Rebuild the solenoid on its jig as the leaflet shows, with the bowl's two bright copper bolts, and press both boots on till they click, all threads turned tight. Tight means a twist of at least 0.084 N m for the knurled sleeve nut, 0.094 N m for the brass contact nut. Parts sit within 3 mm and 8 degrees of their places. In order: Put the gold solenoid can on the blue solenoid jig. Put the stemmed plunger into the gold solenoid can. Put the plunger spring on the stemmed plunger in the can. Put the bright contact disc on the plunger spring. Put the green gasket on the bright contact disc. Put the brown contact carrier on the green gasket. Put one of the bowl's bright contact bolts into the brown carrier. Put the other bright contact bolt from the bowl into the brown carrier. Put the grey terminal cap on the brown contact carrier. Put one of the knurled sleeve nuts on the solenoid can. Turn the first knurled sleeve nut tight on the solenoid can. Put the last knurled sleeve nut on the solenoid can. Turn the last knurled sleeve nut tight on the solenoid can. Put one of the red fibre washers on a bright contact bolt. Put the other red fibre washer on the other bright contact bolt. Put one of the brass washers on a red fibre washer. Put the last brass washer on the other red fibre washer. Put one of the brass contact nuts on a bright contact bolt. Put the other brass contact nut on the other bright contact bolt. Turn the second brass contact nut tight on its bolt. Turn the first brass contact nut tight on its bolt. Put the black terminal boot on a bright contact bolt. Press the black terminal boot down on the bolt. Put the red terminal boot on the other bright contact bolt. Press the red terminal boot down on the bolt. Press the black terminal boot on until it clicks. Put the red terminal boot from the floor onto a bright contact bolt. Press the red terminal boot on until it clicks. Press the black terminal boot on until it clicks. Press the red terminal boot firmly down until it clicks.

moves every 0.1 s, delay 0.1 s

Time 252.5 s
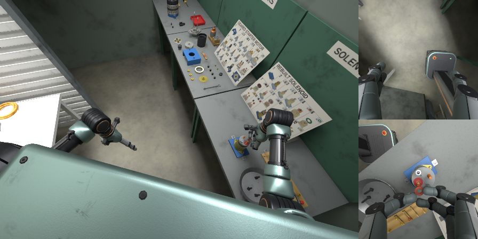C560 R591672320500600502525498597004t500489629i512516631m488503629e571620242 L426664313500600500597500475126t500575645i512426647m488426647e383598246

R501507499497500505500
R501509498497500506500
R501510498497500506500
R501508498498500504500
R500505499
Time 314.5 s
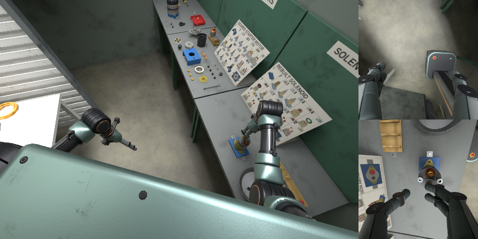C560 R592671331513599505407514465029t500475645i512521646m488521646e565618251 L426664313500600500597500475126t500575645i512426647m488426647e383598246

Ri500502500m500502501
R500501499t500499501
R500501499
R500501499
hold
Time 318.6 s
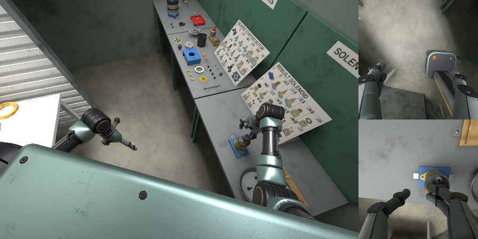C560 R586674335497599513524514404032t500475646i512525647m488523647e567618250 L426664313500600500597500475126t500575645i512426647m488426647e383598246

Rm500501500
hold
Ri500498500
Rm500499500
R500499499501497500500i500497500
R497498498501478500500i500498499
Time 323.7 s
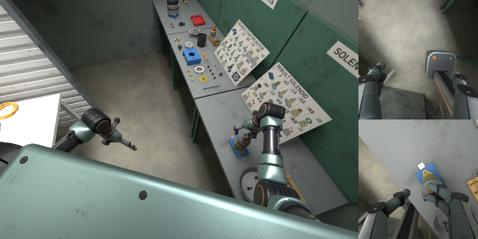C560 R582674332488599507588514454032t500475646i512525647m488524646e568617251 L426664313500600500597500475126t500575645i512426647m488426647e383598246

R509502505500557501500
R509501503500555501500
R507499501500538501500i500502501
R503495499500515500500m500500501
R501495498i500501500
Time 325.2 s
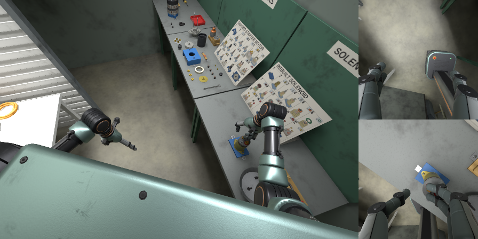C560 R582673331487599506591514462031t500475646i512524647m488524647e569617251 L426664313500600500597500475126t500575645i512426647m488426647e383598246

R499499489500445500500
R501499489500443500500
R502499489500445499500
R504499490500444499500
R506499492500445500500
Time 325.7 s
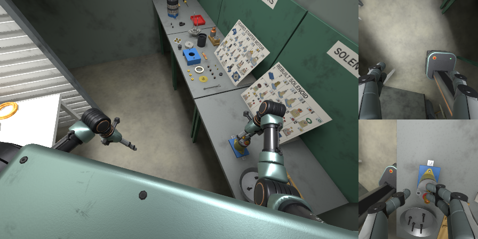C560 R582673325489599492579513560031t500475646i512524647m488524647e568616253 L426664313500600500597500475126t500575645i512426647m488426647e383598246

R508499493500445500500
R509499495500444500500
R510500496500444500500
R510500498500444500500
R510499500500444500500
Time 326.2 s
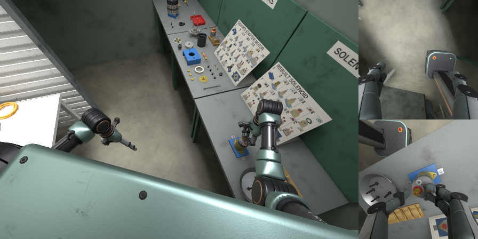C560 R587673323500599486497514599031t500475646i512524647m488524647e567616254 L426664313500600500597500475126t500575645i512426647m488426647e383598246

R510499503500445500500
R509499505501444500500
R507499506501443499500
R505499507500445499500
R504500508500444500500
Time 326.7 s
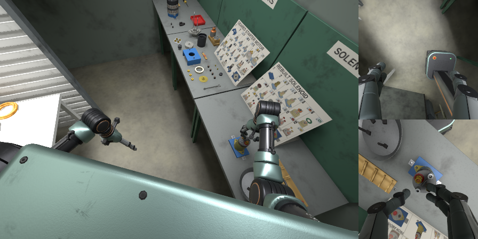C560 R592673327513599495408514538031t500475646i512524647m488524647e565617253 L426664313500600500597500475126t500575645i512426647m488426647e383598246

R502500509500443500500
R500499508500446499500
R499501505501462500500
R500505501501486500500
R501505496500516500500
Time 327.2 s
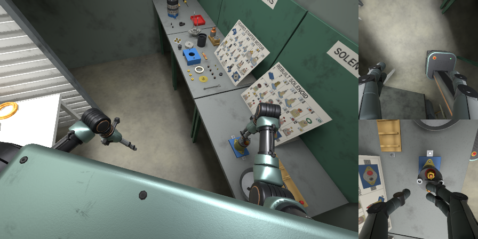C560 R592674331513599506407514465031t500475646i512523646m488523647e565618251 L426664313500600500597500475126t500575645i512426647m488426647e383598246

R502504491499541500500
R501503489500554500500m500501499
R499502488500556501500i500504502
R496502488500558501500i500506502
R494501489499557500500i500507502
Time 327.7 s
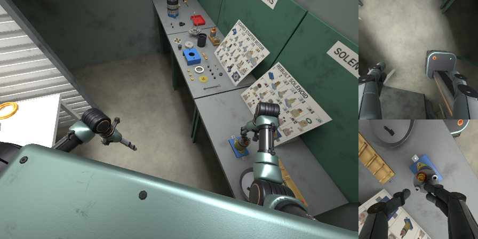C560 R592675326512599494416513552029t500475646i512519645m488524646e565617253 L426664313500600500597500475126t500575645i512426647m488426647e383598246

R492501491499557500500i500508503m500500501
R490501493500557501500i500509503
R490501495500558501500i500509503
R490502497499558501500
R489502499499558501500
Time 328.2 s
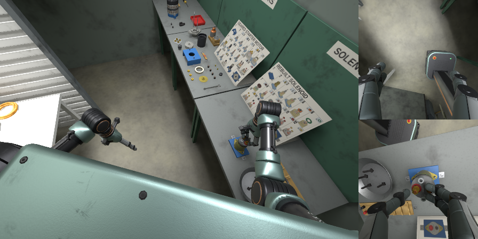C559 R587675324499599487504513599030t500475646i512522647m488522646e567616254 L426664313500600500597500475126t500575645i512426647m488426647e383598247

R490502502499556500500i500508501
R491502504499556500500m500502501
R492502505500557501500
R494502507500557501500
R496502508499557501500m500503501
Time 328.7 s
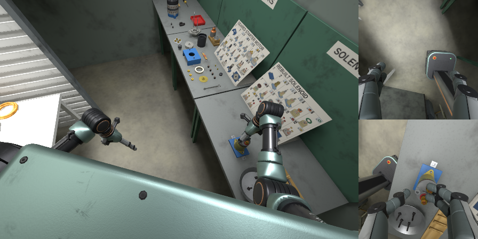C559 R582675327488599495588513546031t500475646i512525647m488522646e568616253 L426664313500600500597500475126t500575645i512426647m488426647e383598247

R498502509499557501500
R501502509500557501500i500504501m500503501
R503502509500556501500i500503501
R505502508500556501500m500503501
R507502507500558501500i500502501
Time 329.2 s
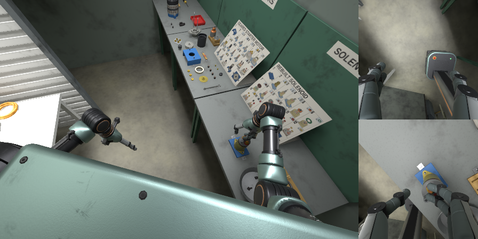C560 R582675333489599508583514446032t500475646i512526647m488523647e568617251 L426664313500600500597500475126t500575645i512426647m488426647e383598247

R509502505500556501500
R510502503500556501500i500501501
R507500501500540501500m500503500
R504496499500518500500i500501500
R501496498500504500500
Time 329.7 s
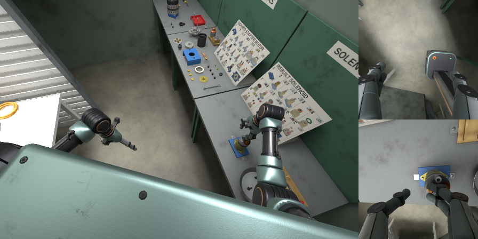C560 R586674335497599514522514403033t500475646i512526647m488525647e567618250 L426664313500600500597500475126t500575645i512426647m488426647e383598246

Ri500499500
Ri500498500m500499500
Rm500498500
hold
R498499497500484500500
R494498495500461500500m500499500
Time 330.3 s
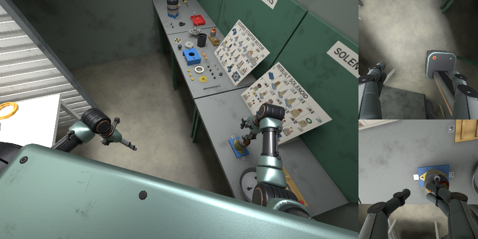C560 R585674334496599513530514406032t500475646i512524647m488524647e567618249 L426664313500600500597500475126t500575645i512426647m488426647e383598246

R493498494500448500500
R494499492500445500500
R495500491501444500500
R496499490501444500500
R498499489500444500500
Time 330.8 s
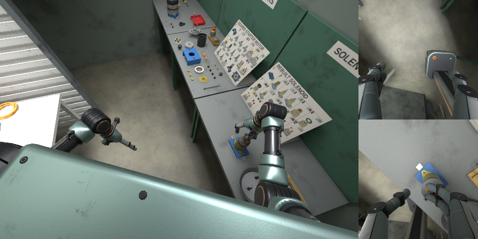C560 R582673330486599504596514476032t500475646i512524647m488524647e569617251 L426664313500600500597500475126t500575645i512426647m488426647e383598246

R500499489500444499500
R502500489500444499500
R504499490500443500500
R506499491500444500500
R508499493500444500500
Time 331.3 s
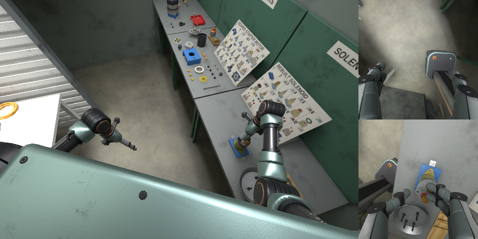C560 R583673325491599490567514573032t500475646i512524647m488524647e568616253 L426664313500600500597500475126t500575645i512426647m488426647e383598246

R509499494500445500500
R510499496500444500500
R510500498500444500500
R510500500500443500500
R510499502500443499500
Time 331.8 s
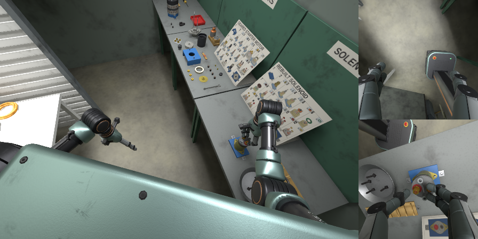C560 R588673323504599487471514595032t500475646i512524647m488524647e566616254 L426664313500600500597500475126t500575645i512426647m488426647e383598246

R509499504501444499500
R508499505500445500500
R506499507500444500500
R504499508500445500500
R502500508500445499500
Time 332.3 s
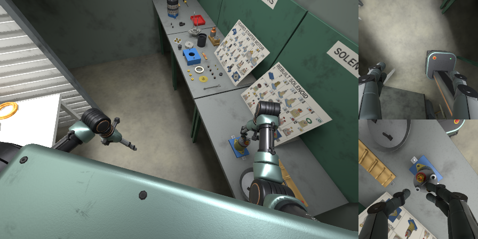C560 R592673327513599496406513532032t500475646i512524647m488524647e565617253 L426664313500600500597500475126t500575645i512426647m488426647e383598246

R500499509501444499500
R499501507500458500500
R500505502500481500500
R501505497500510500500
R502504492500537500500i500499499
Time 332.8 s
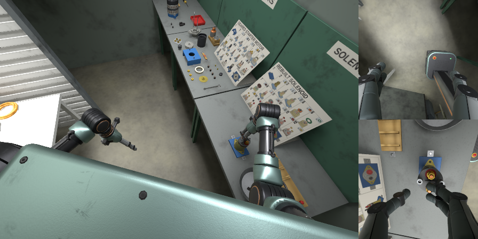C559 R592674331513599504405514471031t500475646i512524647m488523646e565618251 L426664313500600500597500475126t500575645i512426647m488426647e383598247

R502504489500553500500
R501504488500557500500
R499503489500556500500
R497503489499557500500m500503502
R495503490499557500500
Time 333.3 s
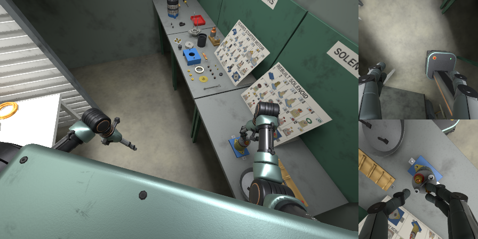C560 R592674326511599493419513557030t500475646i512523646m488522645e566617253 L426665313500600500597500475126t500575645i512426647m488426647e384598247

R493503491499558500500
R492503492499557501500
R491503495499557501500m500504502
R490504497499556501500i500501500
R490504499499557501500m500504503
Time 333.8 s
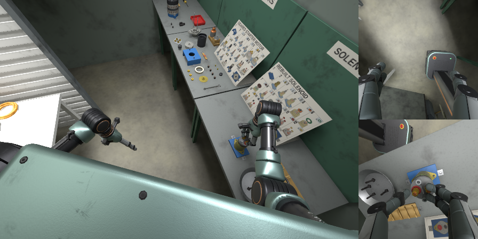C560 R586674324497599488521512597030t500475646i512523646m488522646e567616254 L426664313500600500597500475126t500575645i512426647m488426647e383598246

R491503501499557501500
R492504503498556501500m500505503
R492504504499556502500
R494505506499558502500
R496505507499557502500
